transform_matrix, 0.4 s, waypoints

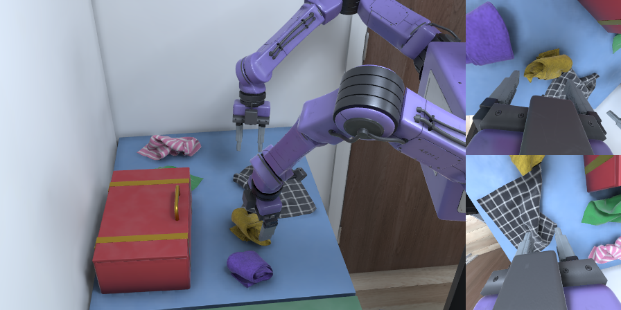R 531 -175 137, 4 17 -98, 100 4 5, 46. L 491 44 78, 15 -30 -94, 38 -86 34, 94. Base. Camera 435 950 890, 10 -82 -57, -99 -11 -2
right matrix: -0.047 0.998 0.038 0.531 0.984 0.040 0.175 -0.175 0.173 0.045 -0.984 0.137; gripper: 0.046
left matrix: 0.912 0.383 0.146 0.491 0.410 -0.860 -0.303 0.044 0.009 0.336 -0.942 0.078; gripper: 0.094
base: 0.000 0.000 0.000

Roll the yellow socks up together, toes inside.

right matrix: -0.047 0.998 0.038 0.531 0.984 0.040 0.175 -0.175 0.173 0.046 -0.984 0.137
left matrix: 0.893 0.399 0.208 0.489 0.450 -0.792 -0.412 0.046 0.000 0.462 -0.887 0.042
